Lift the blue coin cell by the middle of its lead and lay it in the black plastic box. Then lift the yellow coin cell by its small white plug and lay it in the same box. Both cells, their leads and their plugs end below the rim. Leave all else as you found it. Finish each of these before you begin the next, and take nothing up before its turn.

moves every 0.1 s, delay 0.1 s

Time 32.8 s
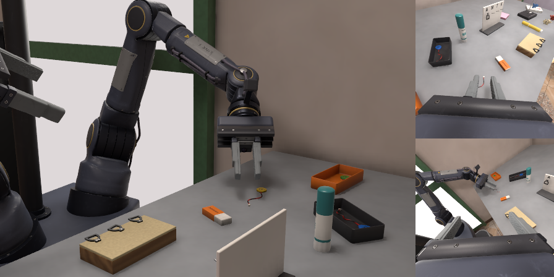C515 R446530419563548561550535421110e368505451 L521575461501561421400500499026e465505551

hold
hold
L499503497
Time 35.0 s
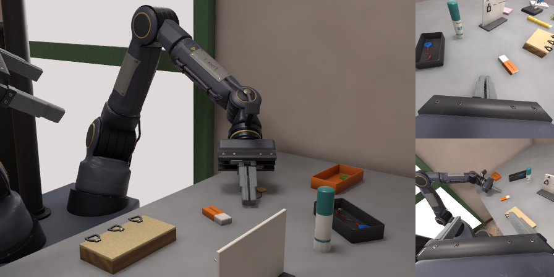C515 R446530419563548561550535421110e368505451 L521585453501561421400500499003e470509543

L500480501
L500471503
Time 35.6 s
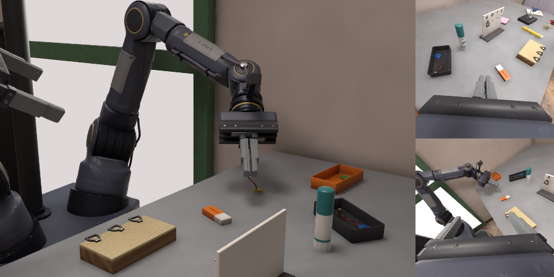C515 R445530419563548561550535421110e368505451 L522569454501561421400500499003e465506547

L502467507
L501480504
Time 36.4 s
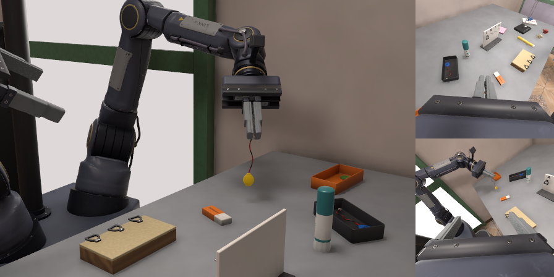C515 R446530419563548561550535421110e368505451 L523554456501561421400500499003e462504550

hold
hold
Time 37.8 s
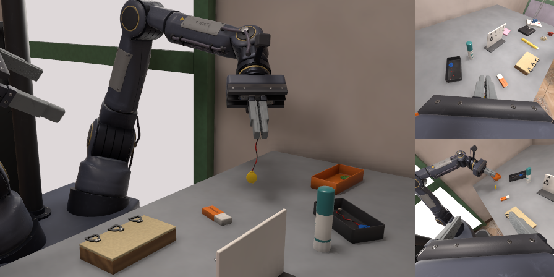C515 R446530419563548561550535421110e368505451 L529553454506562421400500492003e463506545

L539496481499485500500
L544498480500483500500
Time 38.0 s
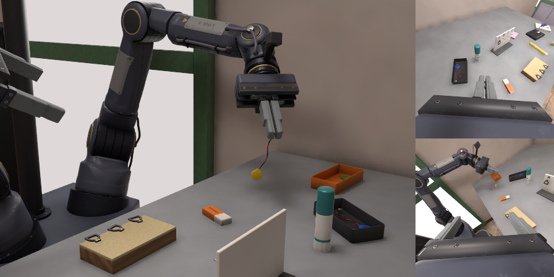C515 R446530419563548561550535421110e368505451 L536553450513561422401500483003e465508539

L543499480500484499500
L536500483500486499500
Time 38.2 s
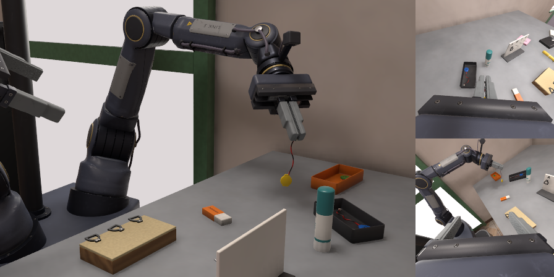C515 R446530419563548561550535421110e368505451 L544553446520562424404499473003e467510534

L527501488499489499500
L520501491499492499500
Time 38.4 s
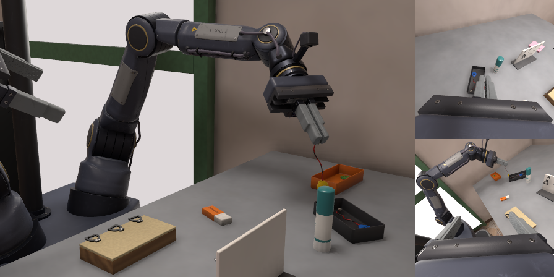C515 R446530419563548561550535421110e368505451 L553553441530562428408500461003e470515525

L512500496500495500500
L505500499500498500500
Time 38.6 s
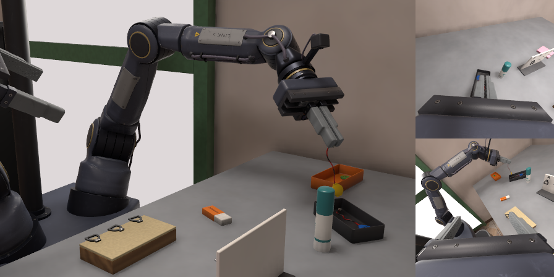C515 R446530419563548561550535421110e368505451 L557553440533561429409500458003e471516524

hold
L500499501
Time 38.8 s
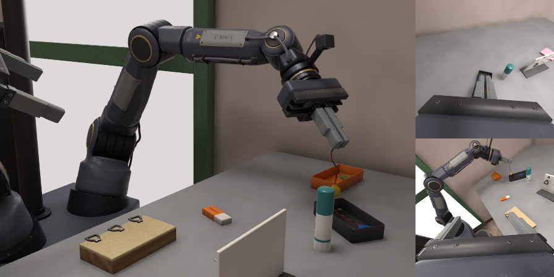C515 R445530419563548561550535421110e368505451 L558553439535562429410500456003e471517522

hold
hold
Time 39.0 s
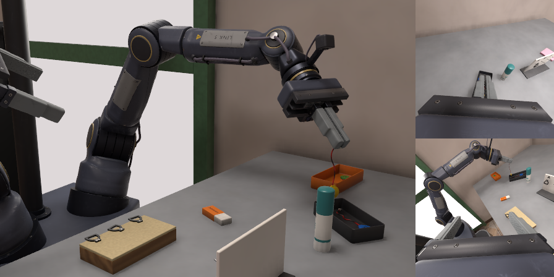C515 R445530419563548561550535421110e368505451 L558553439535561429410500456003e471517522

hold
hold
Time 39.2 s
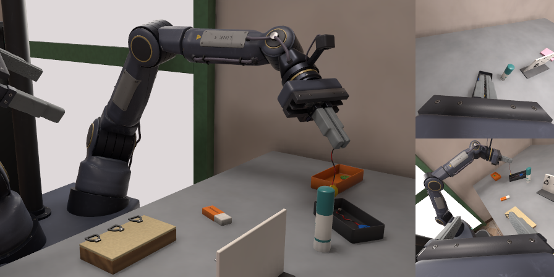C515 R445530419563548561550535421110e368505451 L558553439535561429410500456003e471517522

hold
hold
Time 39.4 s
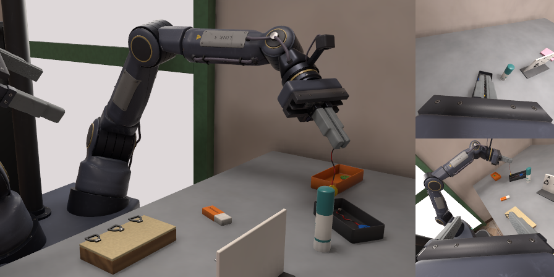C515 R445530419563548561550535421110e368505451 L558553439535561429410500456003e471517522

hold
hold
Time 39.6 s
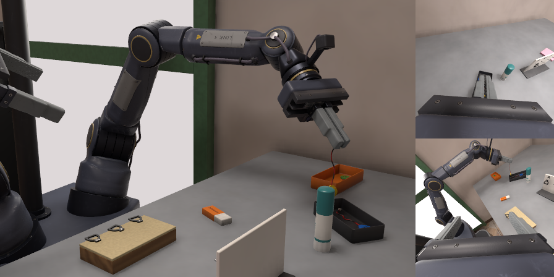C515 R445530419563548561550535421110e368505451 L558553439535561429410500456003e471517522

hold
L498502501
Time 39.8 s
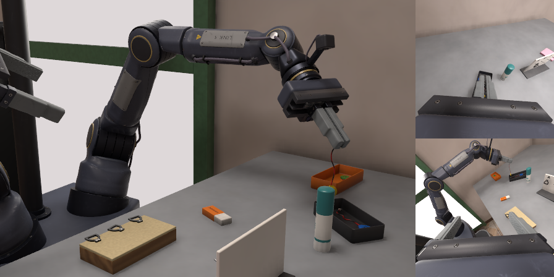C515 R446530419563548561550535421110e368505451 L558553439535561429410500456003e471517522

L497505501500499500500
L495511502
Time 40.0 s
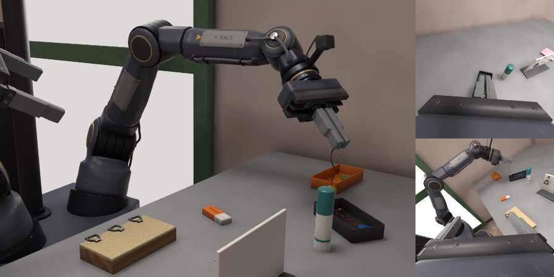C515 R446530419563548561550535421110e368505451 L558554439535562429410500456003e471517523

L495516504
L497518501
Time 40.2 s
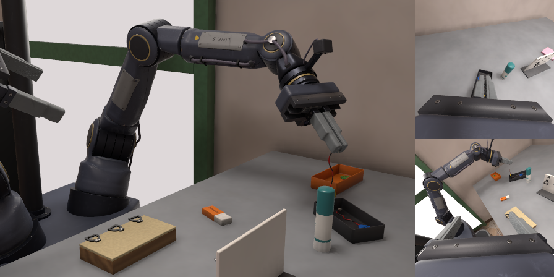C515 R445530419563547561550535421110e368505451 L557556439535562430411500455003e470517523

L500518496
L506517488
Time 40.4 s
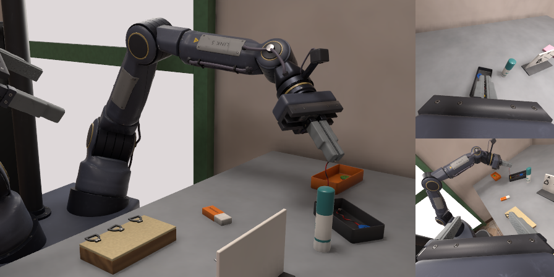C515 R445530419563548561550535421110e368505451 L556560439535561429411500455003e470516523

L510515480
L512516477
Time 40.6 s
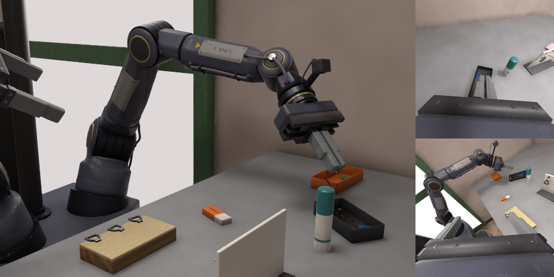C515 R445530419563548561550535421110e368505451 L557564437535562430411500455003e471519521

L512519476
L510521480
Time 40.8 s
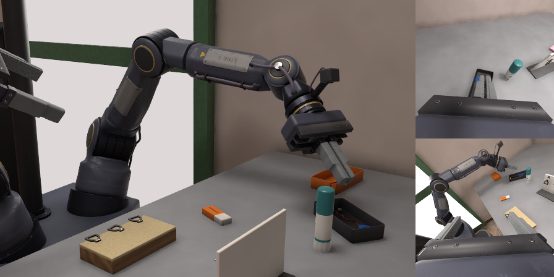C515 R446530419563548561550535421110e368505451 L561569430535562430411500455003e476526514

L508522484
L506522490
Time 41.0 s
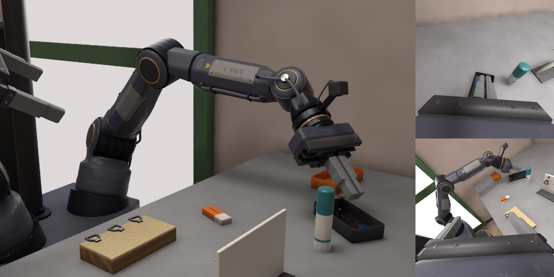C515 R446530419563548561550535421110e368505451 L562573426535562430411500455003e477528512

L503520495
L501514498
